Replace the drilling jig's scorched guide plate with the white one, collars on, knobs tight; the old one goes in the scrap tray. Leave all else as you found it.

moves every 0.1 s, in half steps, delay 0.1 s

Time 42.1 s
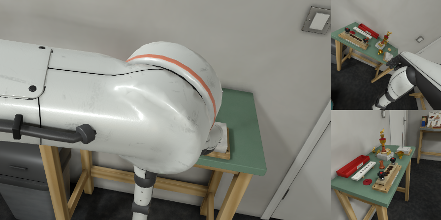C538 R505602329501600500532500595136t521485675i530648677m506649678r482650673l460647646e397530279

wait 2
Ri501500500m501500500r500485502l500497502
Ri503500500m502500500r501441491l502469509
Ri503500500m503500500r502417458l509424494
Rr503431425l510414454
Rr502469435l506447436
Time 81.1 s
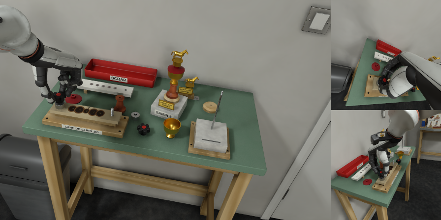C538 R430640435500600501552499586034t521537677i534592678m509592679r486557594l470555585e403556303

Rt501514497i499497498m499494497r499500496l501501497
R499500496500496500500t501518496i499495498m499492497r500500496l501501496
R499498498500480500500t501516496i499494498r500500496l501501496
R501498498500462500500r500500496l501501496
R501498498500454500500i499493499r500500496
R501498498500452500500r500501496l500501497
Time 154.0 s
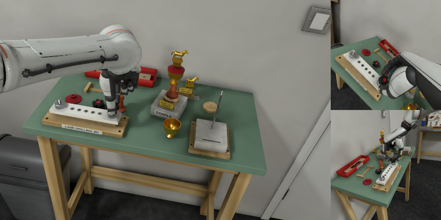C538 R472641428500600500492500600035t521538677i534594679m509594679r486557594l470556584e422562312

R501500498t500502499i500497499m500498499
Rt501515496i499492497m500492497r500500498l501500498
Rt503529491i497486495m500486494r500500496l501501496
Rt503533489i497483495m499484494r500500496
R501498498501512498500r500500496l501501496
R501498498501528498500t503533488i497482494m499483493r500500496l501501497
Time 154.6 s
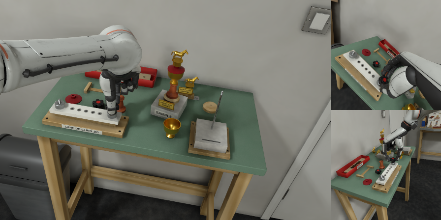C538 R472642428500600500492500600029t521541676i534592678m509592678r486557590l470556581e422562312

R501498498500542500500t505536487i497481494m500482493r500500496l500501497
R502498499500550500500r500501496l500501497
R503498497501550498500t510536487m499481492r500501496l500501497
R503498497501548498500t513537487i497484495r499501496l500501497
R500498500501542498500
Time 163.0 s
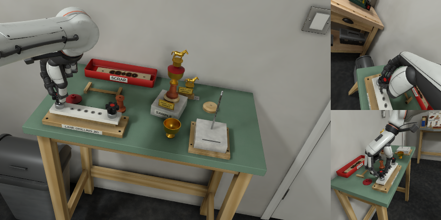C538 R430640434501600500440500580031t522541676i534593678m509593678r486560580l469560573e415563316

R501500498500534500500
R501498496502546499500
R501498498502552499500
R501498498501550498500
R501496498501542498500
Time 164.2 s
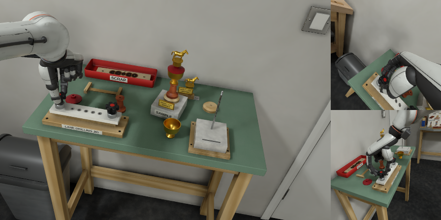C538 R430641435501600501488500599031t521540676i534593678m509593678r485561579l469560573e408558305

R500496508t500499500i500502500m500502500
R501496511t500500499i500503500m500503500
R497496512t499501499i500504500m500504500
R482498514t499498499i500506500m500506500r500498505l501497503
R467498516500496500500m500505500l500498504
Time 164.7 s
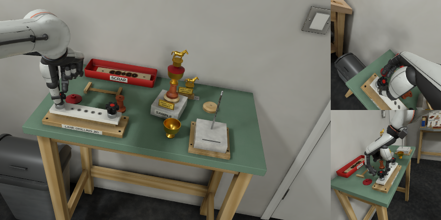C538 R430640437501600500488500599045t521530677i534596678m509597678r485561579l469560573e408558308

R464498526500494500500t501504499r501496506l501497507
R476498535502494501500t502508499i500501500r500499507l501499504
R496498540502494501500t501512499
R514500539t497515498r500500506l500500502
R534500530502494501500t492515498r500500503l500500502
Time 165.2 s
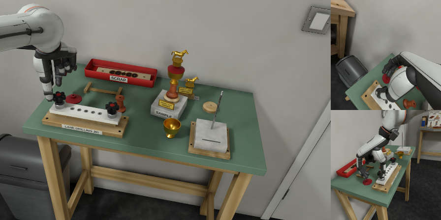C538 R424640445501600500484500599053t529527677i534600678m509601678r486558590l469557580e409561315

R546500514502492501500t489509498r500500503l500500502
R544500491t489501500r500500502l501500502
R536500472502494501500t493496501l501500502
R519498461502494501500t496493501
R505500458500494500500t499491501l500499502
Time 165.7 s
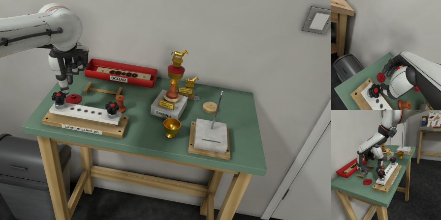C538 R433640445501600501479499598038t517542675i534601678m509601678r486557594l469556583e412562315

R484500459498494499500t501490502
R469500467498494499500t504491502l501499501
R459500485t506494502
R456500501499496502500t507497501
R460500518499494502500t507502500
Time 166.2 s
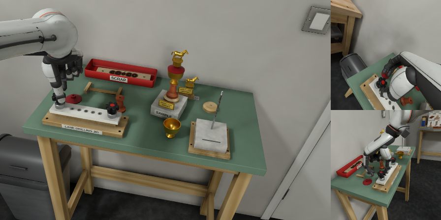C538 R429640438501600501475500597052t516527677i534600678m509601678r486557594l470555585e409559310

R470498534t506506499
R489498541500496500500t504510499
R510498542500494500500t500512499
R529498532502494501500t495512499
R542498520502494499500t491509499
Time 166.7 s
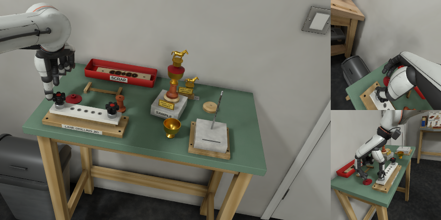C538 R423641445500600499471501596052t532528677i534600678m509601678r486557594l470555585e410562317

R548498498502494499500t488502499
R542500480502494501500t487495500
R528500464502494501500t490490501
R511502457500494500500t495487502
R491500456500494500500t500487502
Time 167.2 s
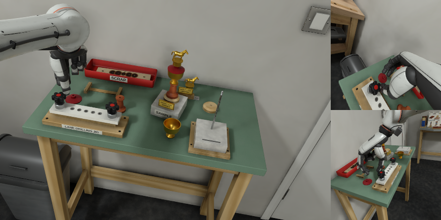C538 R433640443501600501466499594039t515540674i534601678m509601678r486557594l470555585e413562316

R474500464500494500500t503489502
R462498480498494499500t505493502
R457498497498496499500t506497501
R461500514498496499500t507501501
R468500527499496502500t507505500
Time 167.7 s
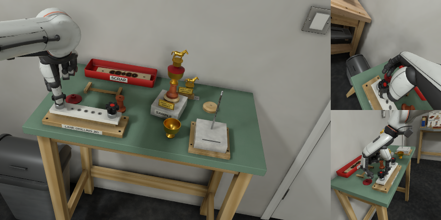C538 R426641437501600501462500592056t516523677i534601678m509601678r486557594l470555585e410560312

R488498538499496502500t504509499
R505498543502494501500t501513499
R524498535502494499500t495515498
R541498525502494499500t491512498
R548500505502494501500t488504499
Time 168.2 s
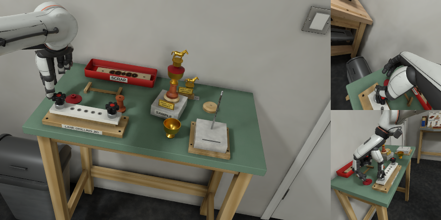C538 R423641446501600500458501591042t531537676i534601678m509601678r486557594l470555585e412565321

R547500486502494501500t487497500
R535500468502494501500t490491502
R520500458500494500500t494487502
R499500456500494500500t499486503
R479500461500494500500t504488502
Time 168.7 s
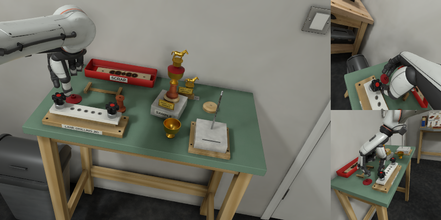C538 R432641441501600501453500588042t514537675i534601678m509601678r486557594l470555585e414563317

R465500474498494499500t506492502
R459498489498496499500t508496501
R461500508500496500500t507500500
R467498524500496500500t507505500
R480498536500494500500t504508499
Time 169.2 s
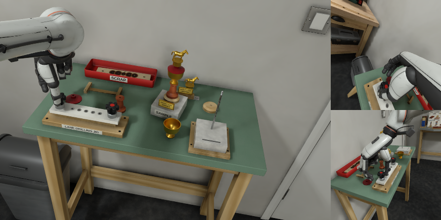C538 R423641438501600501449500586059t521521678i534601678m509601678r486557594l470555585e411562316

R497498541t501512499
R519498538502494501500t495514498
R537498531t491512499
R549500511502494499500t489505499
R550502491501492498500t487497500
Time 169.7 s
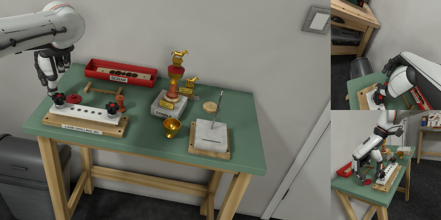C538 R424641447501600500445500584038t528542675i534601678m509601678r486557594l470555585e414567324

R538500473500494500500t490491501
R525500461500494500500t493486503
R505500456500494500500t499485503
R491500456500490500500t504487502
R495500465500464500500t506491501
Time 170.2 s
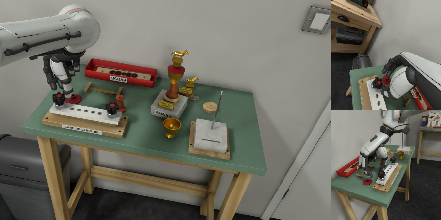C538 R430641440501600501441500581045t513534676i534601678m509601678r486557594l470555585e416565321

R506500477498434499500t507496501
R512502487498438501500t505501500
R508500494497470503500t503505500
R503498497498492501500
hold
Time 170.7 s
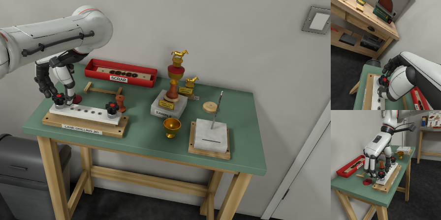C538 R430642434501600501415500552051t521528677i534601678m509601678r486557594l470555585e420569326

hold
Rt500501500
hold
hold
R501498498500482500500t500506500i500495500m500495500
R498498499500466500500
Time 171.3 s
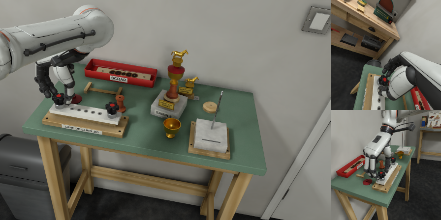C538 R430642434501600500414500550047t522532677i534600678m509601678r486557594l470555585e420571329

R498498501500474500500t500505500i500495500m500495500
Rt499505500i500495500m500495500
Rt499505500i500495500m500495500
Rt500501500i500495500m500495500
R501500498t501507498i499497499m500497499
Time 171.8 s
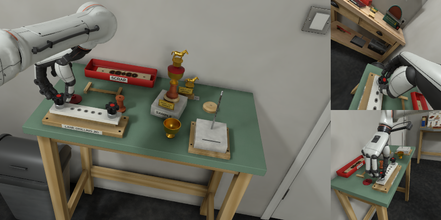C538 R430641435501600501407501537033t521539677i534593678m509593678r486557594l470555585e422574332

Rt502521494i498491497m499492496r500501496l500501497
Rt503535488i497485495m499486493r500500496l501500496
R501498498500502500500t503537487i497482495m499484493r500500496l501501496
R501498498500514500500i498482494r500500496l501501496
R501498498500528500500r500500496
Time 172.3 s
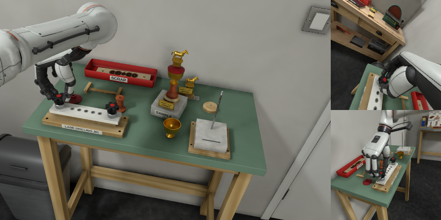C538 R430642435501600500409501541029t521541676i534592678m508591677r486557589l470556580e421573331

R501498498500548500500t504536487r500501496l500501497
R501498498500564500500i497483495m500484494r500501496l500501497
R501498498502570499500
R501498498502572499500r499501496l500501497
R501498498502568499500
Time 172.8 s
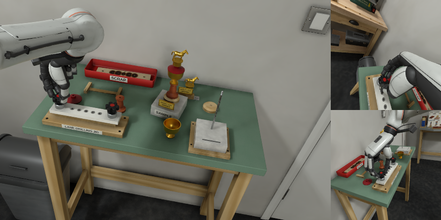C538 R430642435500600499439501579029t520542676i534591678m509592677r486558584l470558575e416565320

R501498498503562497500
R499498498503556497500t506536487r500502498l500501498
R499498498503550497500
R500498500501548498500
R500498500501544498500
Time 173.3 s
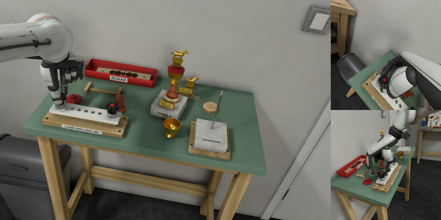C538 R430642435499600500494500600029t520541676i534591678m509591677r486560580l469560572e407558305

R500498500501544498500
R500498500501542498500
R500498500501542498500
R500498500499542498500
R498498499499544498500
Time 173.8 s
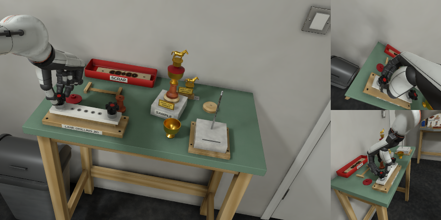C538 R430642435499600501530499595029t520541676i534591678m509591677r486560580l469560572e405556302

R500498500499546498500
R500498500501552498500t508536487r499501499
R500498500499558498500
R500498500499564498500
R500498500499568498500
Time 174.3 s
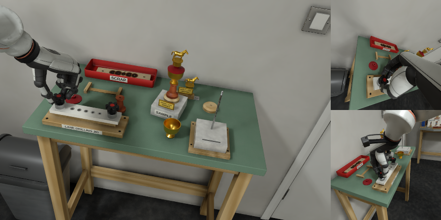C538 R430642435499600501571500570028t518541676i534591678m509592677r485561579l469560572e402557305

R502498501499570498500t510536487m499483493
R502496501499572498500
R502496501498572499500
R502496499498566499500t514536487
R502496499498554499500
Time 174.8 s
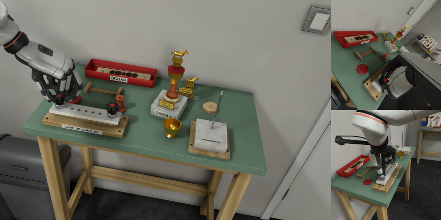C538 R430642434500600502600500508025t514543675i534589677m509588676r485561579l469560572e399564323

R501496502498538499500t510535488
R503496505498522499500
hold
R502496501t516534489
hold
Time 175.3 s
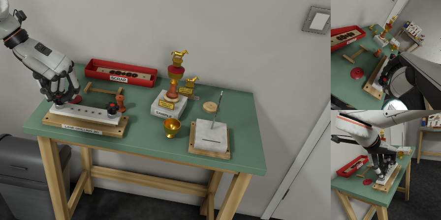C538 R430642434501600501600499491022t509544675i534588677m509588676r485561579l469560572e398568329

hold
R504494501t509517496i499493498m499493498
Rt500499500i500499500m500499500
Ri500501500m500501500
Rt501499500i500502500m500502500
Rt502500500i500503500m500502500
R501494498t502499500i500503500m500503500
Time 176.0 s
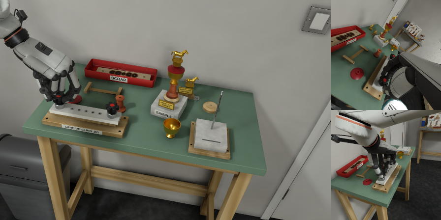C538 R430642435501600501600499490027t507541675i534589677m509590677r485561579l469560572e398568329

R501484498t507492500i500509500m501510500r500498505l501498504
R501470496500498500500t512484501i500514501m501517501l500498504
R501448490500488500500t513478501i500518501m500519501r501496506l501497508
R497432479498474501500t507484501i500516501m500515501r500499507l500499505
R497422464499456502500t502493501r500499506l501500505
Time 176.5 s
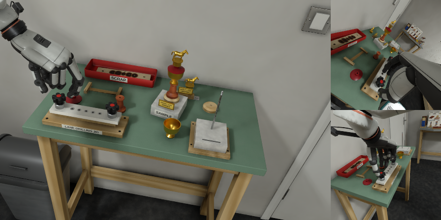C538 R430632433501600501600499500071t521519676i534610678m509612678r486557587l469556580e398565324

R495420455500442500500m500503500r500500506l501500502
R496428453500442500500t500501500r500500503l501500502
R496440462500450500500r500500503l500500502
R499460473502464501500l500500502
R498474483502478501500
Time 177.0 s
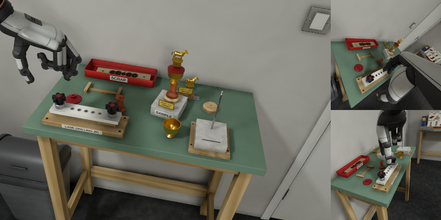C538 R429615424501600501590499543075t521518677i534614679m509615678r486557593l469557583e399556303

R498488491l501499501
hold
R501498498
R501498498500500500500
hold
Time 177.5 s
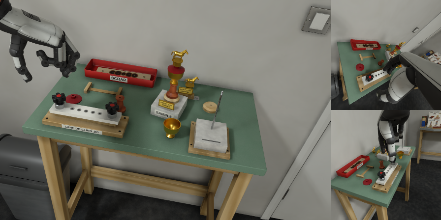C538 R428613422501600501587499549075t521518676i534614679m509615678r486557594l470556584e400555298

hold
hold
hold
hold
hold
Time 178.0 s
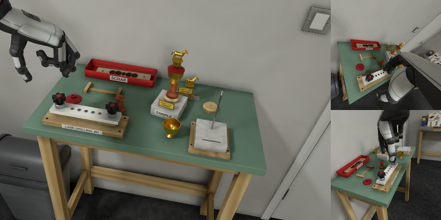C538 R428613422501600501587499549075t521518676i534614679m509615678r486557594l470556584e400555298

done
